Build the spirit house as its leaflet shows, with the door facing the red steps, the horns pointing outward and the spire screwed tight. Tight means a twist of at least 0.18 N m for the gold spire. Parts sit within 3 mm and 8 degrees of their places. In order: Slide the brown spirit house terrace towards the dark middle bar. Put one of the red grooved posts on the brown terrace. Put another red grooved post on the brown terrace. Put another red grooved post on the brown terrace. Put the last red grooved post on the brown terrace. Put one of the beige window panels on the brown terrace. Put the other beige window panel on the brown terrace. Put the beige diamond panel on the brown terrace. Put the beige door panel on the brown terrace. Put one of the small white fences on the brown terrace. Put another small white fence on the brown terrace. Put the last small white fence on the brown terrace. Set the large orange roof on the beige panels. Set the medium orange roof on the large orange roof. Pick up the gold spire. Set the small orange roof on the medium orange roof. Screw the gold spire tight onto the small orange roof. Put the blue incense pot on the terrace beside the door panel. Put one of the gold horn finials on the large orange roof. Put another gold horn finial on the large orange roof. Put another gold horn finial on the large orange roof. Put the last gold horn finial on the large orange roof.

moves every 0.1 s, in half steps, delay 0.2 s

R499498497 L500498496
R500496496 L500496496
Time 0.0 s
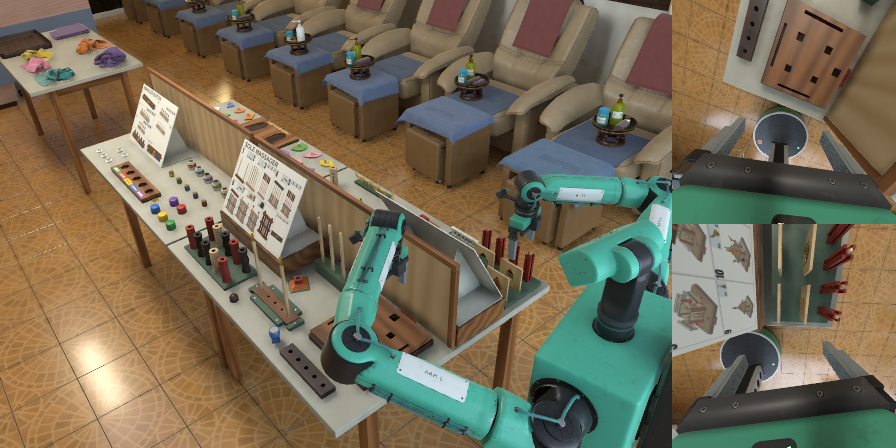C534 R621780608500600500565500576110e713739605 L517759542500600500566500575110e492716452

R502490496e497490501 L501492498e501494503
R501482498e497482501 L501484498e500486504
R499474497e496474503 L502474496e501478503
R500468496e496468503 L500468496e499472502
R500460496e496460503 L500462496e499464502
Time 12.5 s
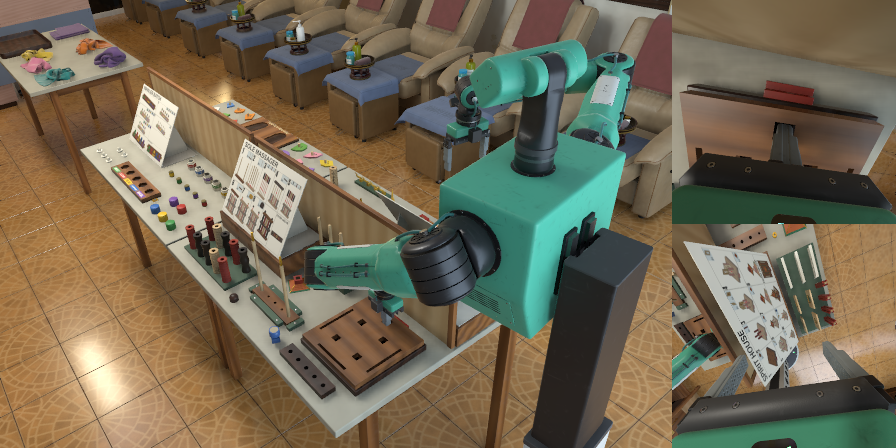C534 R579715626500600500590500544110e671654625 L516829584501600501559500419000e477718519

L494454498
L497452497e484468508
L500470496
hold
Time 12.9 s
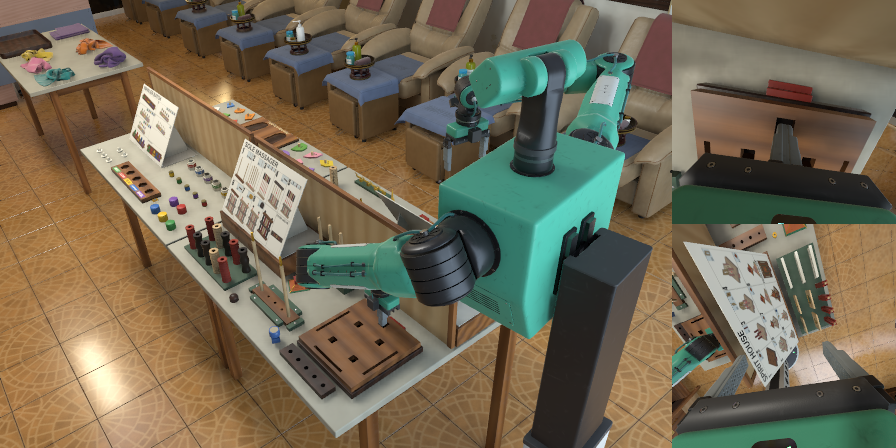C534 R578715626500600500590500544110e671654625 L514823584501600501559500420000e473712519

L503498499
hold
hold
hold
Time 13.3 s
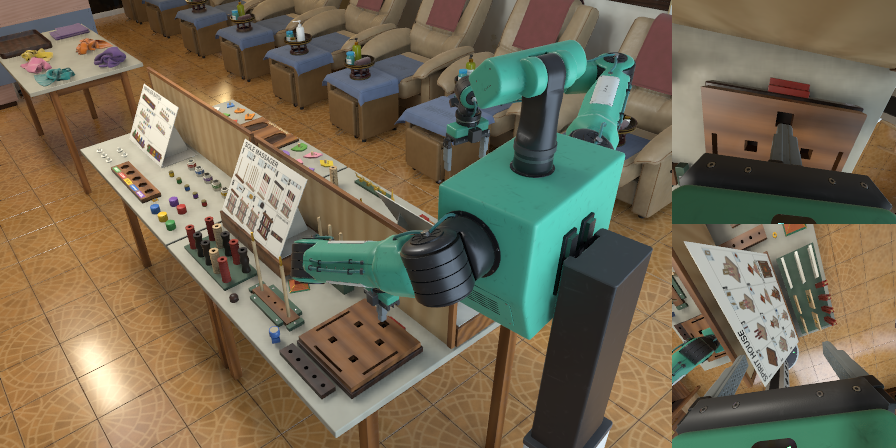C534 R579715626500600500590500544110e672654625 L514820584500600500559500419000e473711519

L489482485500494500500
L478464469500486500500
L464442455500480500500
L456430445500474500500
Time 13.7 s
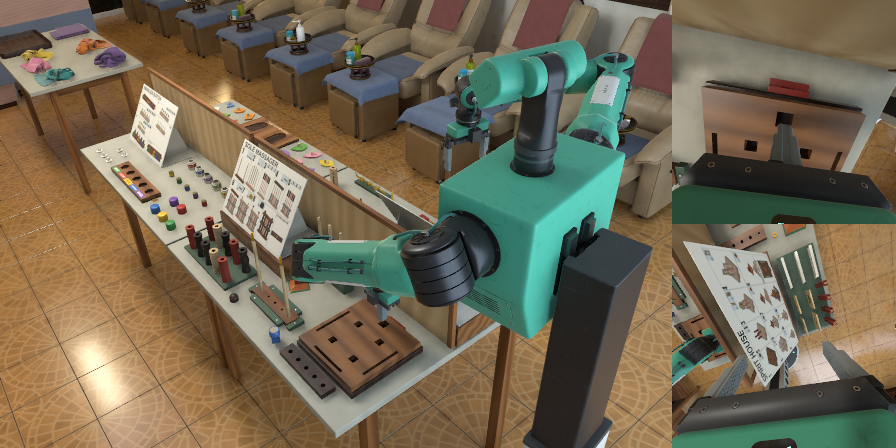C534 R579715626500600500590500544110e672654625 L513818582500600500562500421000e468709517

L451424441500472500500e430442450
L452422439500470500500
L453420440498470499500
L453422440498472499500
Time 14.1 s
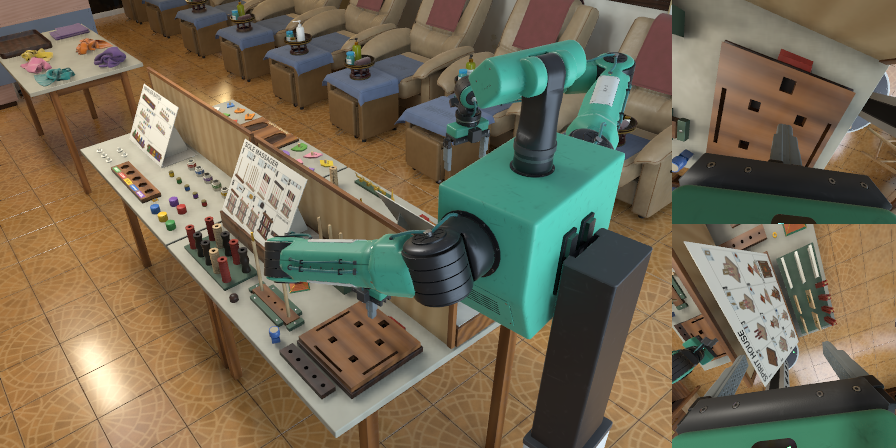C534 R578715626500600500590500544110e672654625 L503803571500600501575501434000e453697506

L453422440500472500500
L452422439500470500500e453448429
L452422439498470499500e460448429
L452422439498470499500e464450425
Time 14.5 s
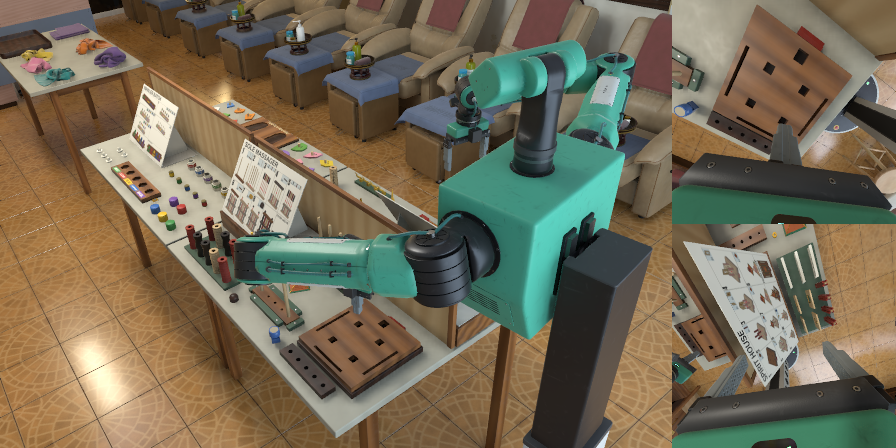C534 R579715626500600500590500544110e672654625 L493787559500600501588501452000e442686490

L452422439498472499500e468450420
L452422439498472499500e474450420
L452422439500470500500
L452424439500470500500
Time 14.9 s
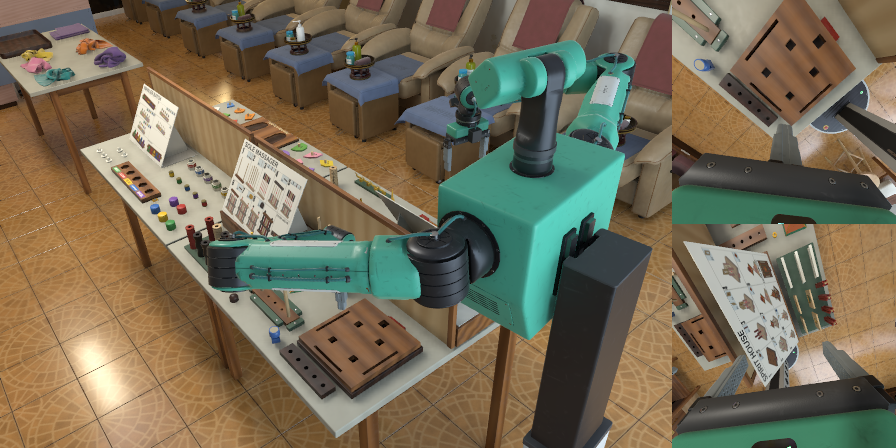C534 R579715626500600500590500544110e672654625 L481768545500600500597500475000e435675473

L452422439498472499500
L452422439498472499500
L452422439500472500500
L451424441499472502500e505462409
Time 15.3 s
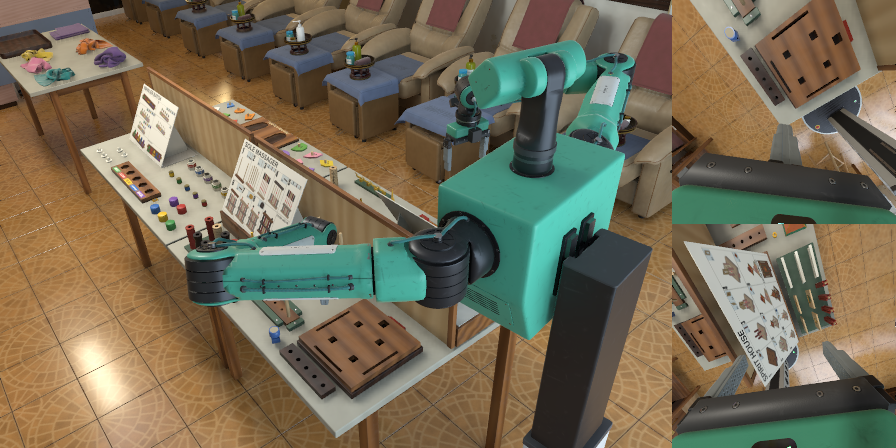C534 R579715626500600500590500544110e672654625 L472754533500600500600500493000e432667452

L453424442497470501500e510464418
L453422442498470499500e515470415
L453422440500472500500
L453424440500472500500
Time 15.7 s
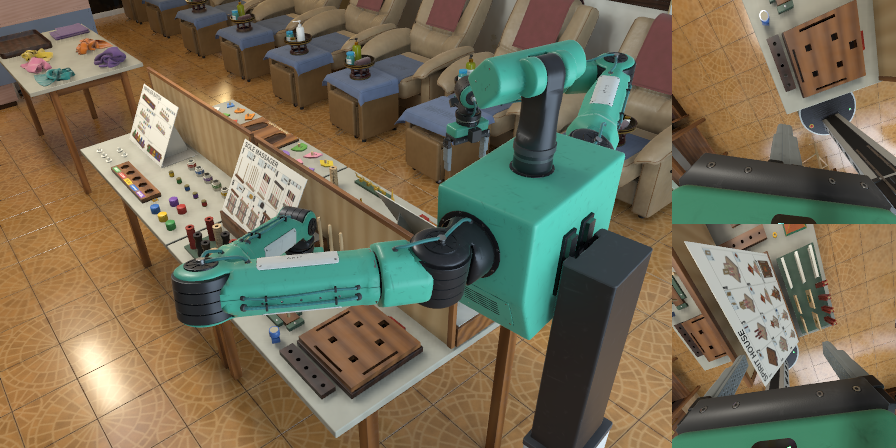C534 R579715626500600500590500544110e672654625 L462738521500600500599500515000e435660432

L453426442498472499500
L454428444498472499500
L464442457499478502500
L477462471499486502500
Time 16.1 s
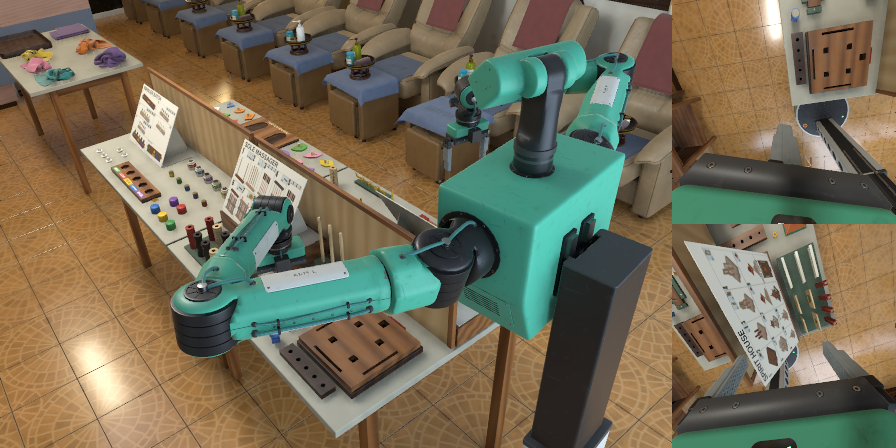C534 R578715626500600500590500544110e672654625 L450720507500600500593500538000e440658414

L491482485
L498494495498498499500
hold
hold
